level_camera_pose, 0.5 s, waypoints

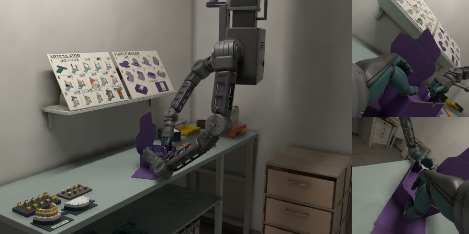R -38 626 2133, -2 99 -13, -23 -13 -97, 23, tips 16 19 107, 17 72 107, 6 43 74, -10 40 66. L -104 587 1964, 21 11 97, 92 32 -24, 43, tips 17 -18 124, 21 -76 125, 4 -75 125, -13 -76 122. Base. Camera 671, 0 20 98, 100 0 0
R491656783498599487477487403023t500500500i500500500m500500500r500500500 L474647741521511597592532476043t500500500i500500500m500500500r500500500 B500500500

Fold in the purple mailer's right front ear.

R487656776489595471463469413024t500499500i499500500m500501499 L475649741521510597592531477046t494503499r498501500
